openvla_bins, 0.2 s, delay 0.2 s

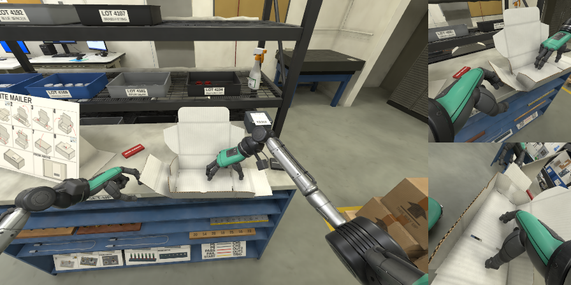R 41 131 628, -4 76 65, -100 -4 -1, 96, tips 15 -13 122, 24 106 124, 6 106 125, -10 40 66, -22 39 60. L -245 149 527, 56 58 59, -10 75 -65, 41, tips 15 -19 125, 24 -74 125, 7 -75 125, -10 -40 66, -21 -39 59. Base. Head -8 36. Camera 710, 1 -78 -63

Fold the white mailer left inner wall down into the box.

128 128 128 128 128 128 235 128 128 128 128 128 128 128 128 128 128 128 128 128 128 128 131 120 128 128 141 152 109 128 128 128 128 128 128 128 128 128 128 128 128 128 128 128 128 128 128 128 128
